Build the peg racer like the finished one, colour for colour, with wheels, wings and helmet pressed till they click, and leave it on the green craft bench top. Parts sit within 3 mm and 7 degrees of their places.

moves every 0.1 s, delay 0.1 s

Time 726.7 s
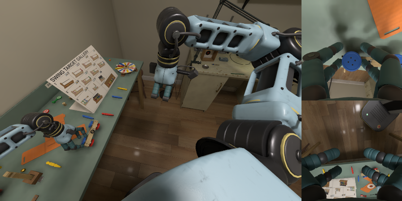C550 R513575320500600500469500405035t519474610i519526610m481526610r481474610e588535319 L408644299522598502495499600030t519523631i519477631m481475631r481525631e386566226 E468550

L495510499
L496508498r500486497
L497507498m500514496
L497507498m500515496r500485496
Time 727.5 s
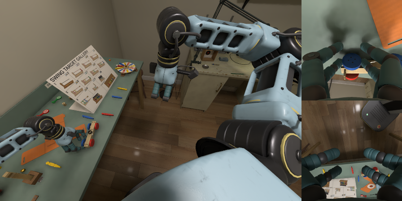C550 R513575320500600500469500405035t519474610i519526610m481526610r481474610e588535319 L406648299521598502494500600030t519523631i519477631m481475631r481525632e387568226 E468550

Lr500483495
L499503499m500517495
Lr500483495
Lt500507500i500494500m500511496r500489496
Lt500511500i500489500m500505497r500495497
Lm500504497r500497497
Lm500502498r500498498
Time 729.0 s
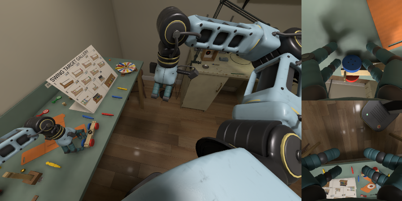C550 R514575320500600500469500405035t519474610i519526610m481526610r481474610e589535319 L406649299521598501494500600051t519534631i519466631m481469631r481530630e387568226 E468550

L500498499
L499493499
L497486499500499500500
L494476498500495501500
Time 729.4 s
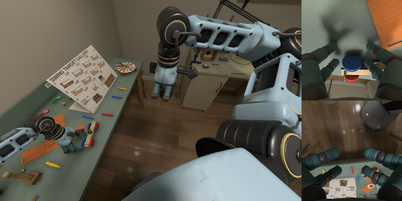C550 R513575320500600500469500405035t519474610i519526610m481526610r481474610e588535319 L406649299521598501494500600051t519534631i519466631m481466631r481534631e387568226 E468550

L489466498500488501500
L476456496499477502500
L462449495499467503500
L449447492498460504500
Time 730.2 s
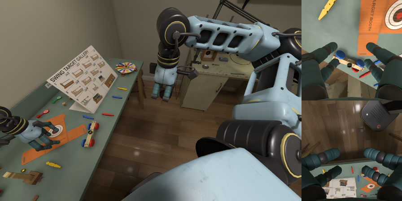C550 R513576320500600500469500405035t519474610i519526610m481526610r481474610e589535319 L384623295512599509439500579051t519534631i519466631m481466631r481534631e382556214 E468550

L433476459496454503500
L435487451495453502500
L438495445495453502500
L445500438495454501500
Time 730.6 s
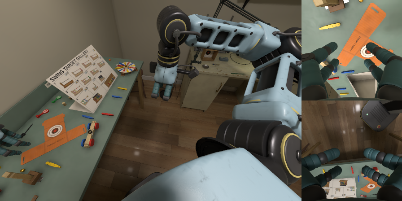C550 R514575320500600500469500405035t519474610i519526610m481526610r481474610e589535319 L362613283504599509407501538051t519534631i519466631m481466631r481534631e381552205 E468550

L452503433495454501500
L461506428495454500500
L470507426495455500500
L479508432495460499500
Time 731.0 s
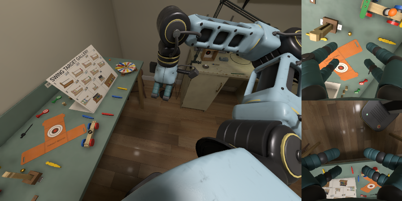C550 R514575320500600500469500405035t519474610i519526610m481526610r481474610e589535319 L345614262500600505401501486051t519534631i519466631m481466631r481534631e382552192 E468550

L487507442496467499500
L494505462497479499500
L498502480
L500500493499496500500
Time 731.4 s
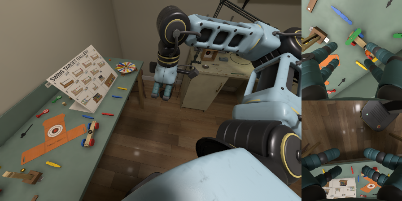C550 R513575320500600500469500405035t519474610i519526610m481526610r481474610e589535320 L339616243500600501414501448051t519534631i519466631m481466631r481534631e384553181 E468550

hold
hold
hold
hold
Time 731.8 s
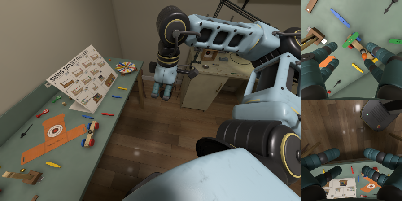C550 R513575320500600500469500405035t519474610i519526610m481526610r481474610e588535319 L338616241500600500416500445051t519534631i519466631m481466631r481534631e385553180 E468550

hold
L502499501
hold
hold
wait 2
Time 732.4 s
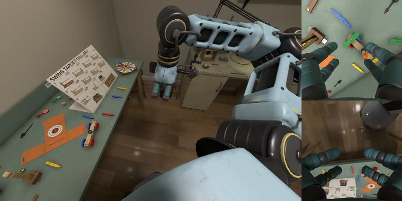C550 R513575320500600500469500405035t519474610i519526610m481526610r481474610e589535319 L339616241500600500416500445051t519534631i519466631m481466631r481534631e385553180 E468550

B502500502
B507498507
B516497514
B524495521
B532494528
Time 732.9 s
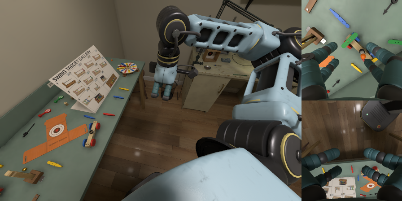C550 R513574321500600500469500405035t519474610i519526610m481526610r481474610e588535321 L338616242500600501416501445051t519534631i519466631m481466631r481534631e384553182 E468550

B539493534
B545493540
B550492545
B554491548
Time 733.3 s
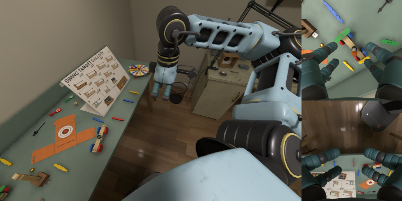C550 R513575321500600500469500405035t519474610i519526610m481526610r481474610e588535320 L338616241500600500416500445051t519534631i519466631m481466631r481534631e384553181 E468550

B557490550
B558491552
B558491552
B558491551
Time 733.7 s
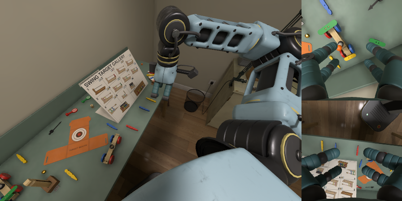C550 R513575321500600500469500405035t519474610i519526610m481526610r481474610e588535319 L338616241500600500416500445051t519534631i519466631m481466631r481534631e384553180 E468550

B556491550
B552491547
B547492543
B542493538
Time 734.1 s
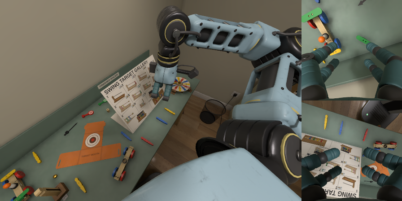C550 R514575320500600500469500405035t519474610i519526610m481526610r481474610e589535319 L339617241500600500416500445051t519534631i519466631m481466631r481534631e385552179 E468550

B536494532
B529494525
B521496519
B513498512
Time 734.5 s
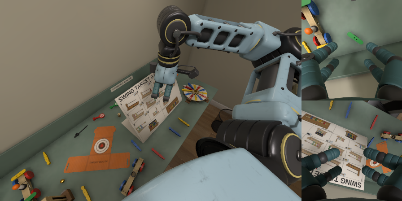C550 R514575320501600500469500405035t519474610i519526610m481526610r481474610e589535319 L339617241500600500416501445051t519534631i519466631m481466631r481534631e385552179 E468550

hold
hold
hold
hold
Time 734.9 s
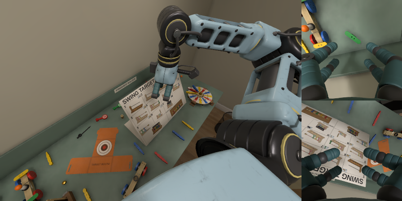C550 R514575320500600500469500405035t519474610i519526610m481526610r481474610e589535319 L339616241500600500416501445051t519534631i519466631m481466631r481534631e385552179 E468550

hold
hold
hold
hold
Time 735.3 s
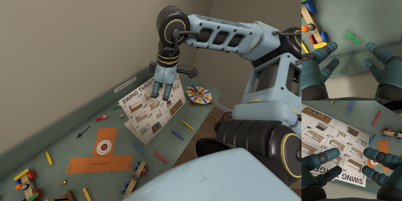C550 R513575320500600500469500405035t519474610i519526610m481526610r481474610e588535319 L339617241500600500416500445051t519534631i519466631m481466631r481534631e385553180 E468550

L502500499500498500500
L501507499500489500500
L501515500500479500500
L501524499500467500500
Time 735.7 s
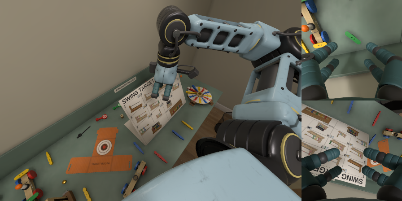C550 R513575320500600500469500405035t519474610i519526610m481526610r481474610e588535320 L339617241500600500418501443051t519534631i519466631m481466631r481534631e384553180 E468550

L501530498500458500500
L502533497500453500500
L502533497500452501500
L502530498500456501500
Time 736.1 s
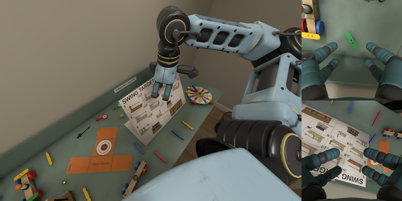C550 R513575320500600500469500405035t519474610i519526610m481526610r481474610e589535319 L339626241500600500449501414051t519534631i519466631m481466631r481534631e384554181 E468550

L501525499500463501500
L501517499500475500500
hold
hold
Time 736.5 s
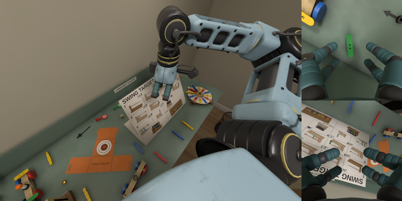C550 R513575320500600500469500405035t519474610i519526610m481526610r481474610e589535319 L339635241500600500491500400051t519534631i519466631m481466631r481534631e384556183 E468550

hold
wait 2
Lt500502501i500498501m500498501r500502501
Lt500510502i500490502m500490502r500510502
Lt500521502i500479502m500479502r500521502
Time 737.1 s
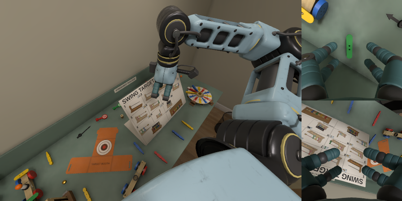C550 R513575320500600500469500405035t519474610i519526610m481526610r481474610e589535319 L339636240500600500495500400054t519535631i519465632m481465632r481535632e384556183 E468550

Lt500526500i500473500m500473500r500527500
Lt500522498i500476498m500477498r500524498
hold
Li500493498m500493498r500507498
